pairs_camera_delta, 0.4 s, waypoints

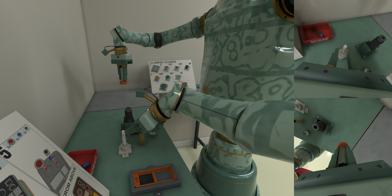R -127 -108 745, 3 94 33, -80 -18 57, 22. L -55 110 493, -69 51 50, 40 -31 86, 28. Base. Camera 374, -2 -94 -33

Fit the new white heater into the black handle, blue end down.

R: position x=+0 y=+0 z=+0 rotation rx=+0.0 ry=+0.0 rz=+0.2 grip=-6 | L: position x=+5 y=+1 z=+3 rotation rx=+0.1 ry=+2.2 rz=+0.6 | base forward=+0 left=+0 turn_left=+0.0
